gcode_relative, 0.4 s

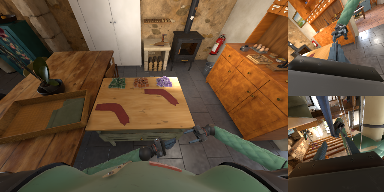R 366 -330 848, -28 96 0, -96 -28 0, 59. L 330 -204 870, 35 -94 0, -67 -25 -70, 4. Base. Head 0 50. Camera 132 -5 1609, 64 0 -77, 0 -100 0

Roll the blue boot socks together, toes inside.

T2 G91 G1 X0.0 Y0.0 Z0.0 A3.1 B-8.3 C-0.2 S0.0
